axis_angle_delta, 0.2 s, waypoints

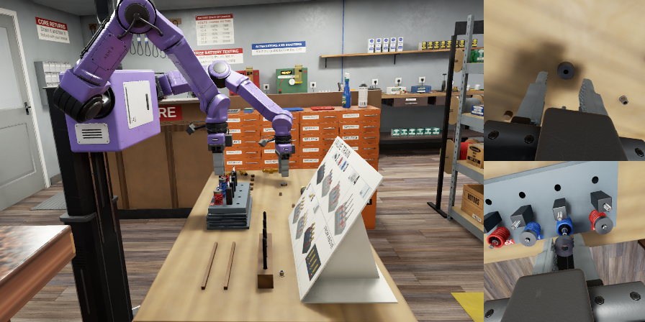R 413 -80 175, 0 0 -100, 8 -100 0, 24. L 600 258 69, 0 0 -100, 26 -97 0, 43. Base. Camera 663 -1134 474, -16 96 -25, 99 15 -5

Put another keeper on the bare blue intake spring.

right position: 0.0 0.0 -0.9; rotation: -0.06 -0.99 -0.14 0.1; gripper: 1.4
left position: 0.0 0.0 0.0
base: 0.0 0.0 0.0
